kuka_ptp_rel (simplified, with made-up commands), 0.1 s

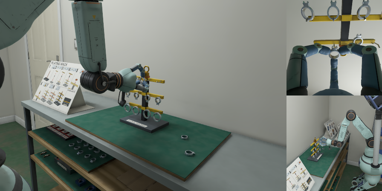R joints -12 30 133 12 -77 -62, 565 73 234, 100 0 -8, 4 86 51, 23, tips 0 -19 131, 17 10 131, -17 9 131. Torso joints 271. Base. Camera -63 -444 356, 75 62 -23, 64 -77 4

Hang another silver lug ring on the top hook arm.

GRIP(8.2)
